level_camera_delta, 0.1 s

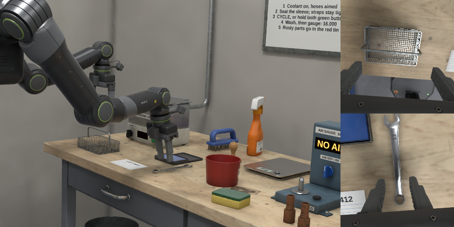R 2 459 1867, 15 98 12, 64 0 -76, 37. L -249 333 2137, 0 100 0, 65 0 -76, 110. Camera 510, 1 16 99, 100 -4 0

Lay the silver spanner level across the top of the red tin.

R514519511497500505500 L501500500
